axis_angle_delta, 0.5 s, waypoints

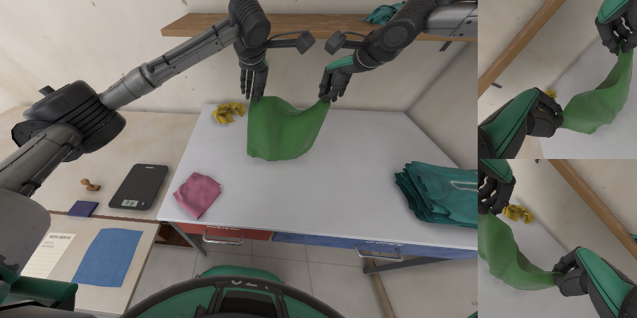R 569 -203 1106, 2 -4 -100, 98 18 1, 0, tips 15 49 121, 22 56 126, 4 54 124, -12 51 122, -27 53 109. L 563 2 1105, 1 4 -100, -99 17 0, 0, tips 17 -47 122, 23 -59 126, 4 -53 124, -13 -50 121, -28 -52 110. Base. Head 6 46. Camera 110 8 1353, 64 7 -76, 10 -99 -1

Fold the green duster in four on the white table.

right position: 1.4 -1.1 -0.4; thumb: 0.4 1.8 -1.0; index: -0.2 -1.7 -0.7; middle: 0.0 -0.5 -0.2; ring: 0.0 0.0 0.0; little: 0.0 0.0 0.0
left position: 1.5 0.2 -0.4; rotation: -0.76 0.13 0.63 1.9; thumb: 0.2 -2.1 -1.1; index: -0.3 2.0 -0.8; middle: 0.0 0.5 -0.2; ring: 0.0 -0.2 0.0; little: 0.0 -0.1 0.0
base: 0.0 0.0 0.0
